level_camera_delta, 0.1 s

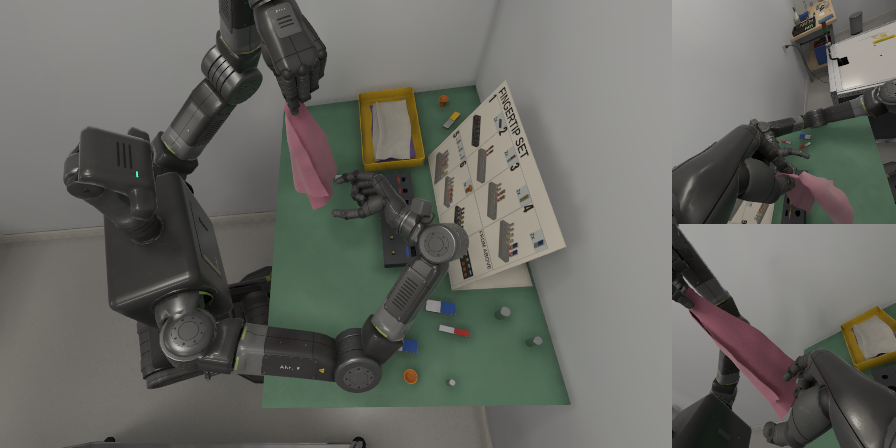R -74 561 345, -98 19 10, 10 -1 100, 39, tips 15 10 125, 15 84 125, 6 44 74, -10 40 66, -21 39 60. L -123 369 404, -11 99 -7, -52 0 86, 0, tips 14 -38 125, 17 -52 126, 6 -45 63, -10 -43 56, -22 -42 51. Base. Camera 846, -13 89 45, 99 14 0

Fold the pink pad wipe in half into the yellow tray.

R500500500500500500501t500500500i500500500m500500500r500500500l500500500 L500500500500500500501t503482493i503517493m500500500r500500500l500500500
